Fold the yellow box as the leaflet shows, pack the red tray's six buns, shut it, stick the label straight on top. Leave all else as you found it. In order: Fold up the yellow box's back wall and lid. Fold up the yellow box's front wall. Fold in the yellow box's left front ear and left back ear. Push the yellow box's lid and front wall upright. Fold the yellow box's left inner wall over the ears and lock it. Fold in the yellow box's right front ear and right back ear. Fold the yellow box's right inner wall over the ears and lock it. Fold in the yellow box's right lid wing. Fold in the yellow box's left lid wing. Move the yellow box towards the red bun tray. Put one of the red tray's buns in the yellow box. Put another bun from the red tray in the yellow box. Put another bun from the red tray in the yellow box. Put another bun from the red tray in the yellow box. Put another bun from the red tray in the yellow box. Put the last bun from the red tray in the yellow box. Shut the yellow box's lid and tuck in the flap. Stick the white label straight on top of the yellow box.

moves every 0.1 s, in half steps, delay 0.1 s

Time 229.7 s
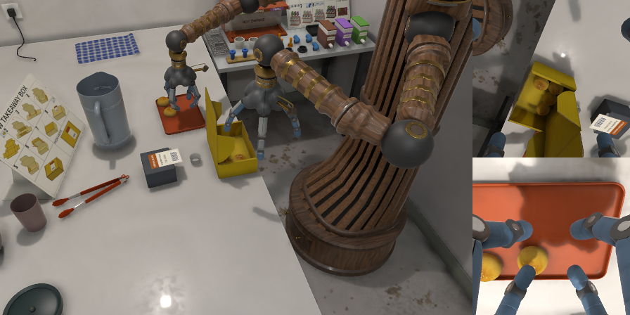C544 R440752599500600499454500411067t500457679i543500679m500543679r457500678e514671673 L520698487498600505490505401196t500609679i610500679m500390679r390500679e595646412

R446504512501498503500
R485500504
hold
hold
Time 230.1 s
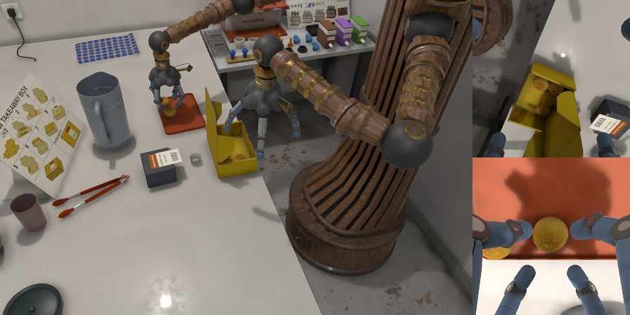C544 R426753602501600500455500411067t500457679i543500679m500543679r457500678e510669664 L520698487498600506490505401196t500609679i610500679m500390679r390500679e595646412

hold
R503500499
R503512499500502500500t500502499i497500499m500497499r502500499
R502536501500506500500m500496499
